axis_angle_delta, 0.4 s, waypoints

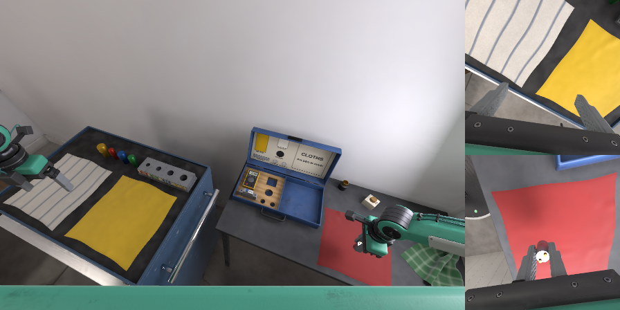R 345 -444 91, 0 0 -100, 93 -36 0, 19. L 439 544 323, 0 0 -100, 0 -100 0, 110. Base. Head 0 49. Camera 130 0 828, 65 0 -76, 0 -100 0

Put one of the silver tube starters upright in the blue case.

right position: 8.9 12.8 -0.1; rotation: 0.86 0.43 0.29 0.1; gripper: 0.0
left position: 0.1 0.0 0.0; rotation: -0.56 -0.83 0.00 0.1
base: 0.0 0.0 0.0
head: 0.1 -0.1
